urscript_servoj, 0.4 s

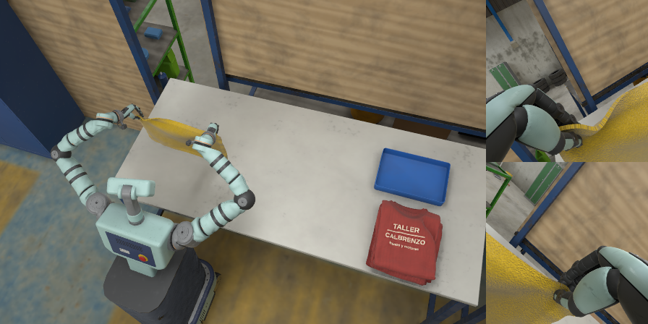R joints 119 76 -57 105 108 -100 89, 560 -186 1211, 31 10 -95, 95 1 31, 0, tips 13 36 102, 18 46 105, 4 47 104. L joints 116 87 -60 109 108 -76 83, 556 200 1204, 31 -36 -88, -94 -1 -33, 0, tips 10 -29 105, 19 -40 105, 4 -41 106. Torso joints 156. Base. Camera -403 -859 2877, 44 25 -86, 35 -93 -9
servoj([2.0787, 1.3280, -1.0017, 1.8265, 1.8876, -1.7534, 1.5594]) # right
rq_move(255) # right
set_thumb([0.013, 0.036, 0.102]) # right
set_index([0.018, 0.046, 0.105]) # right
set_middle([0.004, 0.047, 0.104]) # right
servoj([2.0191, 1.5222, -1.0508, 1.8983, 1.8793, -1.3326, 1.4473]) # left
rq_move(255) # left
set_thumb([0.010, -0.029, 0.105]) # left
set_index([0.019, -0.040, 0.105]) # left
set_middle([0.004, -0.041, 0.106]) # left
set_torso([0.156])
set_base([0.000, 0.000, 0.0000])

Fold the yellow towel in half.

servoj([2.0436, 1.4156, -1.0159, 1.9943, 1.9488, -1.7539, 1.6518]) # right
set_thumb([0.015, 0.045, 0.098]) # right
set_index([0.017, 0.039, 0.102]) # right
set_middle([0.004, 0.045, 0.103]) # right
servoj([1.9559, 1.6182, -1.0641, 2.0801, 1.8879, -1.3176, 1.5249]) # left
set_thumb([0.014, -0.050, 0.098]) # left
set_index([0.016, -0.027, 0.099]) # left
set_middle([0.004, -0.034, 0.102]) # left
set_base([0.000, 0.000, 0.0001])
